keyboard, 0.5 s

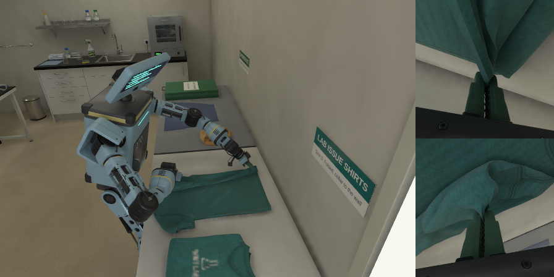R -227 972 1212, 0 81 58, -97 -15 20, 3. L 256 1003 1349, 67 74 -9, -3 16 99, 4. Base. Camera 1042, -2 50 87, 100 3 0

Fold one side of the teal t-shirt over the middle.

R> a4 r59 w44 k2 q1 x1 L> a1 r23 w15 i1 q1 z2
